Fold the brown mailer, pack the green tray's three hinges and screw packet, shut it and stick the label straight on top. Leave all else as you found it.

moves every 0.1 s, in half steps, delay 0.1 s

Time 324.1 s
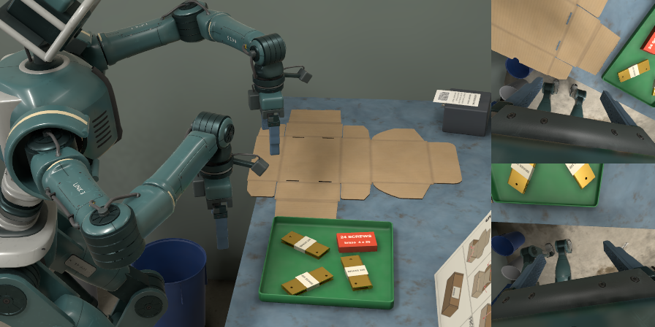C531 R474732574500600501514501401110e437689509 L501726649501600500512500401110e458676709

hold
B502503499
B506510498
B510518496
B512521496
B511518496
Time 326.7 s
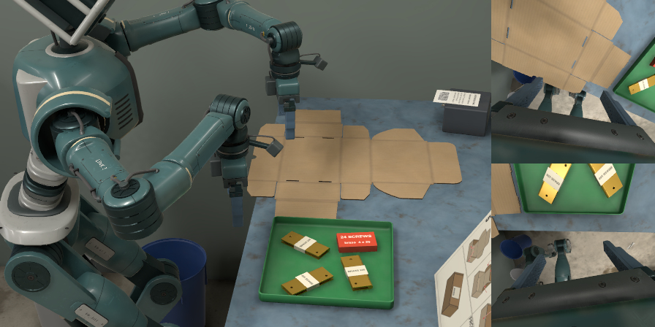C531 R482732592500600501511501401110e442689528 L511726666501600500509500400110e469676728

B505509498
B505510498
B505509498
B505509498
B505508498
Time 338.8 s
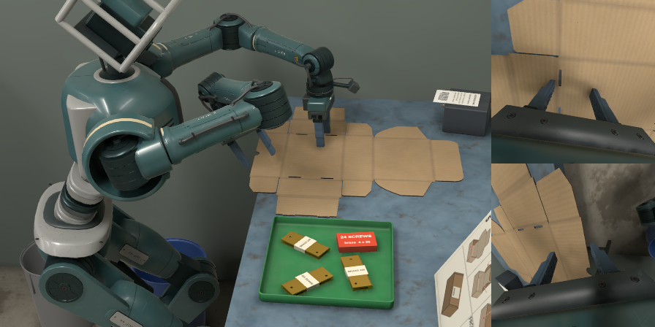C531 R495761686548587494413549512064e500692624 L537763716507600498471500404066e478707768

R518512498
R511486500
R510466501499500501500
R517452500499500504500
R527446498500500508500
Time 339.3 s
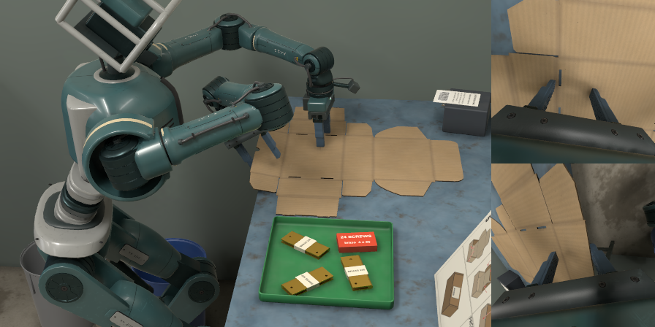C531 R498760685549587493414550511060e501692623 L537763716507600498471500404066e478707767

R542448496502502513500
R552454495502498516490 L500530506
R555468495496484518500
R552484495488466519500
R548498491482454513500
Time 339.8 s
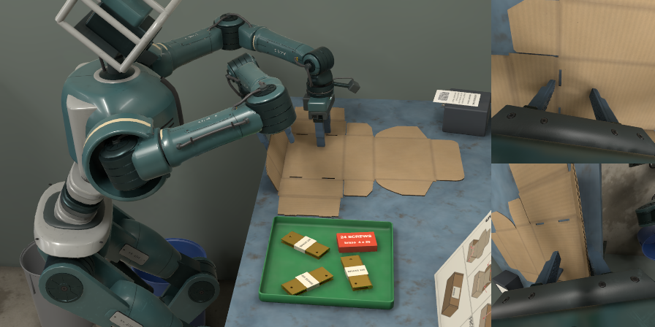C531 R508749684537593495407537503051e502689614 L537763716507600498472501404066e478707767

R546504483480450506500
R543514481480448503500
R542520482482450502500
R535526487482454502500
R529526489483460500500
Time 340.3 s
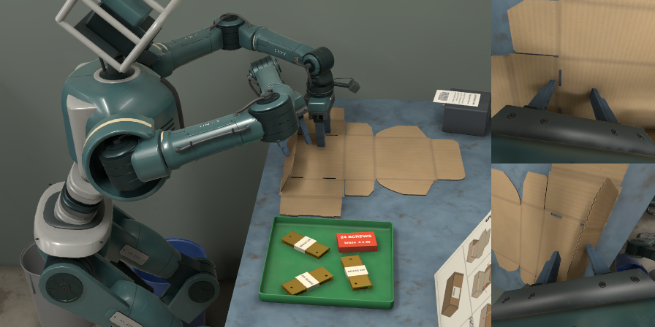C531 R518751681533594496414529457050e503691608 L537763716508600498472501404066e478707767

R520520494489470500500
R510510496492480500500
R490490499492482500500
R472474501492480500500
R453468502490476502500
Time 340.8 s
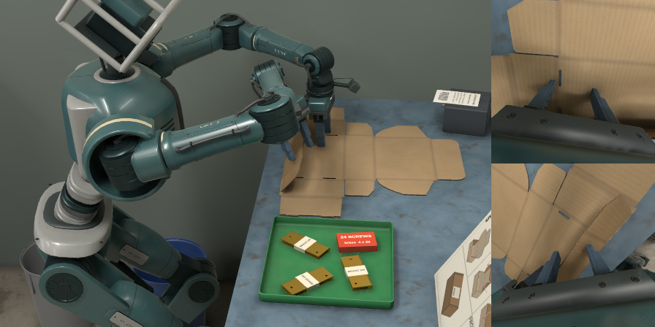C531 R518751680534594496427523436050e503691608 L537763716508600498472501404066e478707767

R449468495489472503540
R479462461490466510500
R524460426490462516500
R566480419493460519500
R591506437495458517500
